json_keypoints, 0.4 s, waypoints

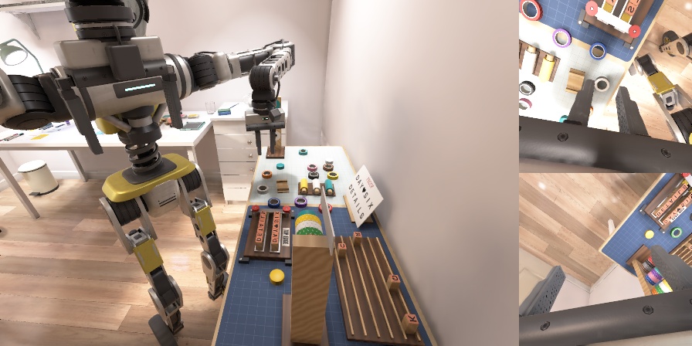R 387 -115 410, 0 0 -100, 0 100 0, 110. L 289 252 215, 0 0 -100, -65 -76 0, 29. Base. Camera 755 -224 526, -63 59 -51, 71 70 -5
{"right": {"points": [387.1, -115.4, 530.2, 386.9, -180.3, 410.2, 387.0, -50.3, 410.2]}, "left": {"points": [289.0, 252.3, 335.1, 273.3, 233.5, 215.1, 304.8, 270.8, 215.1]}, "base": [0.0, 0.0, 0.000]}

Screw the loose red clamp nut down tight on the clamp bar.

{"done": true}
